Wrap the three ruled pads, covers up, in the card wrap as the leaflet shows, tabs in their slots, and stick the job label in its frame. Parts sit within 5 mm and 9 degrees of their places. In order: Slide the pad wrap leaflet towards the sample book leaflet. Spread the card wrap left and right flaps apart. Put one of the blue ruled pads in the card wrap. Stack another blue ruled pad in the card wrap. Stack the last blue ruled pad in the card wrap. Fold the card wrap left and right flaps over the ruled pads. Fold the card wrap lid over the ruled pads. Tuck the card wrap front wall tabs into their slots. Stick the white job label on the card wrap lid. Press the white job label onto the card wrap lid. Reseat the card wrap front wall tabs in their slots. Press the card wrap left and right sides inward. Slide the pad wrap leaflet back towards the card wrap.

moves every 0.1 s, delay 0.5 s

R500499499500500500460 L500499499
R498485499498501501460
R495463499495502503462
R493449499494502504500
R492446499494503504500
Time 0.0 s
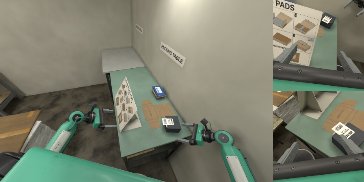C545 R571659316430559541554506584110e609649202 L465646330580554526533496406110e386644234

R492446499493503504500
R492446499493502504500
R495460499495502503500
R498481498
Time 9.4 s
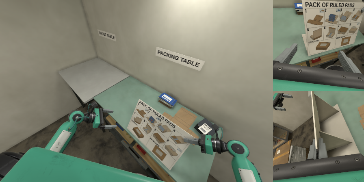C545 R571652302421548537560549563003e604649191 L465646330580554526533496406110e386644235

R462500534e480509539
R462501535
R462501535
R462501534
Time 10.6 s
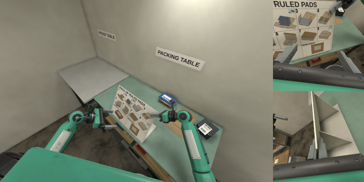C545 R525652345421549537560549563003e582658235 L465646330580554526533496406110e386644235

R465502532
R468502529
R472502526
R477502522
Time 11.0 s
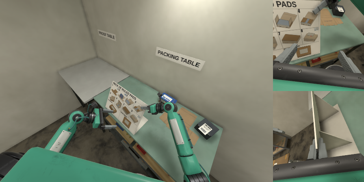C545 R508652360421548537560549563003e571655251 L465646330580554526533496406110e386644235

R481502518
R486502513
R490502510 L501499499
R494502506
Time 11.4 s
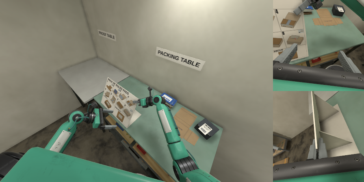C545 R494652374421548537560549563003e560649264 L465646330580554526533496406110e386644234

R497502503
R500502501
R501502500
hold
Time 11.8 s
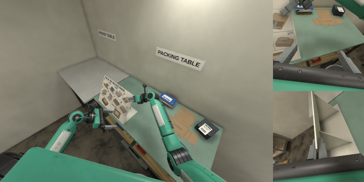C545 R486651381421548537560549563003e554644272 L465646330580554526533496406110e386644234

hold
R501499499500500500500
hold
hold
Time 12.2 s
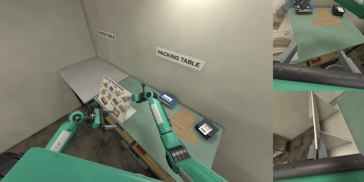C545 R484651384421548537560549563003e552642274 L465646330580554526533496406110e386644234

hold
hold
R501499498500500500525 L501499498500500500460
L501499498500500500460
L501499499500500500460
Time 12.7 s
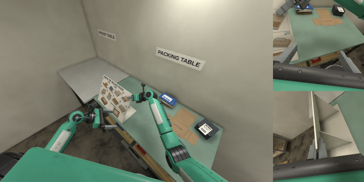C545 R483651384421548537560549563003e552642274 L465646330580554526533496406110e386644234

L501499499500500500460
L501499499500500500460
L501499498500500500460
L501499498500500500474
hold
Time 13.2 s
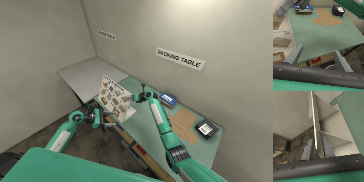C545 R484652384421548537560549563026e552642274 L465646330580554526533496406083e386644234

R502499498
R505498497
R512495494
R526486488 L501499499
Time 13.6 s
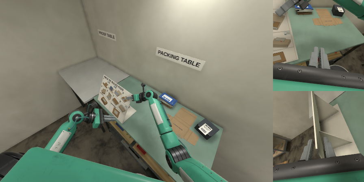C545 R484652383421549537560549563028e552642274 L465646330580554526533495406000e386644234

R539479482 L506500497501501500500
R546481478501501498500 L525502492502504501500
R550489477502502496500 L543504487504507501500
R551498477504503494500e533512477 L550506484504508501500e522514512
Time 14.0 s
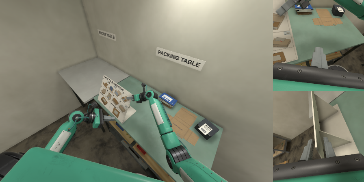C545 R485651383421549537560549563028e553643274 L465646330580554526533495406000e386644234

R551506477505504492500 L550506486504509501500e525515514
R551509476505504492500 L551506491504509501500e527514520
R550508477505504492500 L550506497504509501500e529514525
R550508477505504492500 L549506505504509501500e532513531
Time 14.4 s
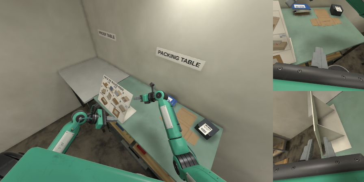C545 R499645377422549538561548563028e561647268 L470646329581554524531497405000e388645235

R551508477505504492500 L548506512504508501500e534511536
R551508477505504492500 L547506518504508501500e534507539
R551508477505504492500 L544506522504508501500e534504541
R550508477505505492500 L541506526504508501500e534501542
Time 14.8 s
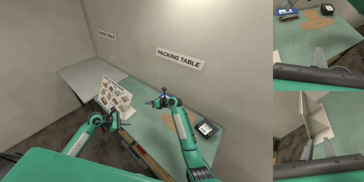C545 R523647366431555547570535562028e575652257 L494650324583553516517504401000e397651241

R550508477505505492500 L539506528503508501500e534498541
R550508477505504491500 L538505530503507501500e535494540
R550508477505504491500 L538505531504507501500e535492539
R550508476505505492500 L538506531504507500500e535489538
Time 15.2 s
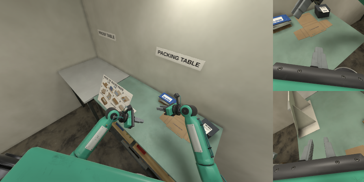C545 R545651356441559556578521559028e587655242 L515653330584554509504510401000e412656256

R550507476505505492500 L537506531503506500500e535486536
R550507477506504491500 L536505531503506501500e536483536
R550507477505504491500 L536505531504507501500e538480535
R550507476505505492500 L537505532504507500500e539477534
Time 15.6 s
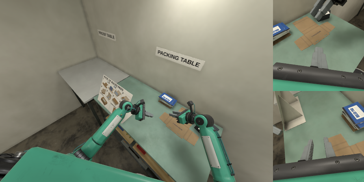C545 R567654346453561564583507555028e598654226 L532656343584555501492515402000e426655273

R549507477505505492500 L537505532503506500500e540473533
R549507477505504492500 L536506532503506501500e542468533
R545505479505504492500 L532505528503506501500e541466529
R526503486503503495500 L518502516
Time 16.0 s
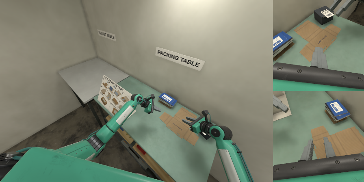C545 R590658337466561572587492549028e607651209 L549659357583556495481520404000e442649289

R506500495 L503499505501500500500
hold
L496499500
hold
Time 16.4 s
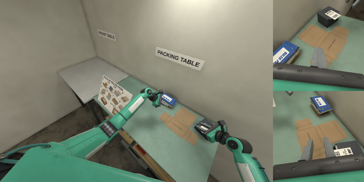C545 R609661328476559577588480543028e612645193 L564661369582557489472524407000e459638304

hold
R500500500 L500499498
R499500500
hold
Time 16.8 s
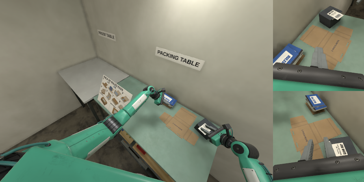C545 R616662325481558579588475540028e613643189 L569662374581558488469525408000e465632308

hold
hold
hold
R499501499 L499500499
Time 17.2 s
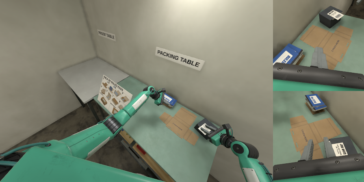C545 R616662325480558579588475540028e613643189 L569662374581558488469525408000e465632308

R499506499e499508502 L499505499e502505501
R498513499e500516502 L499513499e502513501
R499519499e500521502 L498520499e501519501
R499523499e499522502 L499523499e502519501
R499524499e499522502 L499525499e502519501
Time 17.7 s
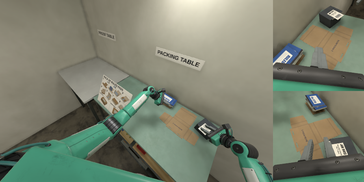C545 R616662325481558579588475540028e613643189 L569662374581558488469525408000e465633308

R499522499e500521502 L499522499e502519501
R499519499e501521502 L498518499e502519501
R498518499e501521502 L498517499e502519501
R499518499e501521502 L499518499e501519501
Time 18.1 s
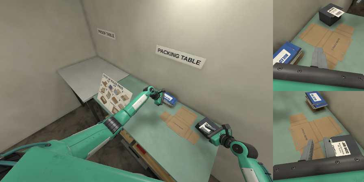C545 R616663325481558579588475540028e612643189 L569662374581558488469525408000e465633308

R499519499e501521502 L499520499e501519501
R499520500e501521502 L499520499e501519501
R499520500e500521502 L498520499e502519501
R499518499e500520502 L498518499e502519501
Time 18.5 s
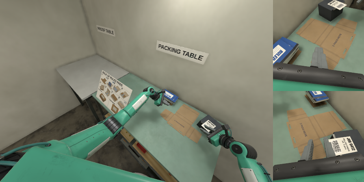C545 R616664325480558579588475540028e612645189 L569664374581558488469525408000e465634308

R499516499e501520502 L499516499e501518501
R499513499e503519502 L499512499e501518502
R499507499e502513502 L499506499e501511502
hold
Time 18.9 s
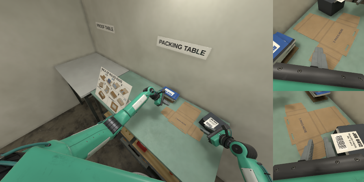C545 R616664325480558579588475540028e612644189 L569664374581558488469525408000e465633308

R498498499
L498500499
hold
R499500500500500500472
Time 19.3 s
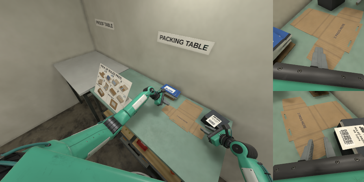C545 R616663325481558579588475540028e612643189 L569662374581558488469525408000e465633308

R499506500 L501508498
R498516500 L504521497500501499500
R498519500 L504524497
R498515500 L501516498
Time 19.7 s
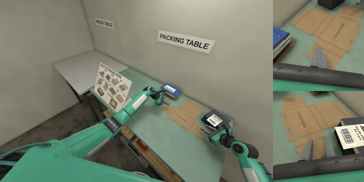C545 R616662325481558579588475540028e612643189 L569662374581558488469525408000e465633308

R498510499 L499510499
R499508498 L498508499
R499505498 L498505498
R498503498500499499500 L496505496
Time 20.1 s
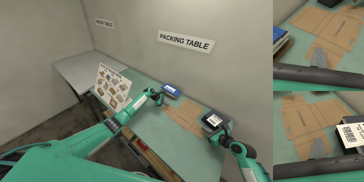C545 R616666325480558579588475540000e611644190 L570667373581557488468525409000e466632308

R497502496500498500500 L493505492500498501500
R496502493499497500500 L489505488500497501500
R494502490499496500500 L486505483500496501500
R493502489499494500500 L483505479499495501500e481523478
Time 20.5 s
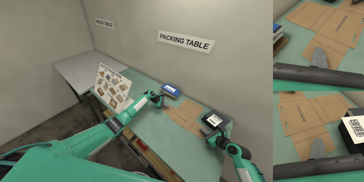C545 R615671326480557580588475540000e610645189 L571672373581557488468525409000e468632307

R492502487499493500500 L481505475499494501500
R491502486499493500500 L479506472499493501500
R490502485499492500500 L477506469499493501500
R488502484499491500500e512488491 L476506467499492501500e473522464
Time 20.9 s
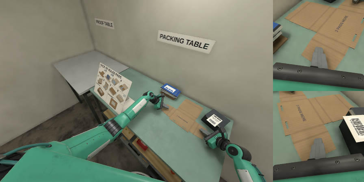C545 R615671325479557580587474542000e610644188 L569672371582556490471526408000e464636305

R488502483499491500500 L476506465499492502500e475520461
R488502483499491500500 L476506463499492502500e476518460
R487502484499490500500 L476506463499492501500e476516458
R486502484499490500500 L476506464499491501500e478514457
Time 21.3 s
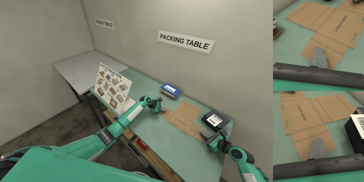C545 R612671320472557577583474549000e614641185 L562672362583556498480526406000e454646294

R487502484499491500500 L478506466499492501500e481511458
R487501485499492500500 L479506466499493501500
R488501487499492500500 L481506469499493502500
R489502488499493500500 L483506472499494502500
